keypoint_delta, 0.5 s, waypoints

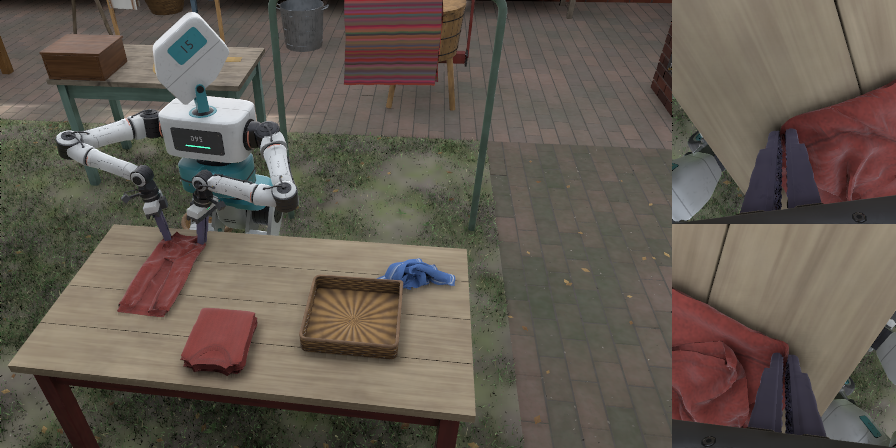R -670 1308 1680, 16 98 -8, -13 10 99, 4. L -534 1308 1655, -18 98 -2, -41 -10 -91, 6. Base. Camera 2106, -2 60 80, 100 3 0

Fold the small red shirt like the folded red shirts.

R498477489501500494501501503 L498476491499500491501501499 B500500500
